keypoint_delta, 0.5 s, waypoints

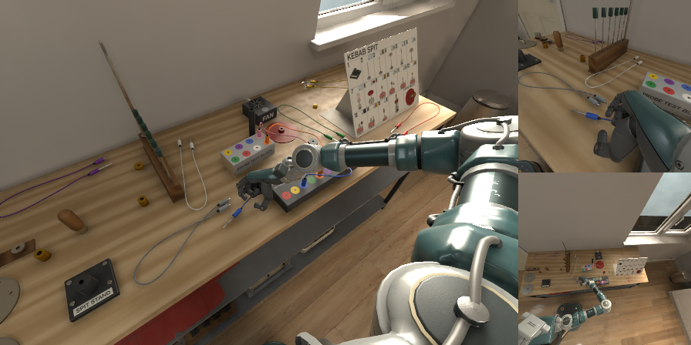R -28 568 371, -31 85 -42, -78 2 63, 15, tips 17 26 106, 17 68 108, 7 44 74, -10 40 66, -22 39 59. Base. Camera 597, 0 76 65, 100 0 0

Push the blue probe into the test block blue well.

R480505491500501500495500507t500500500i500501500m500500500r500500499l501500499 B500500500
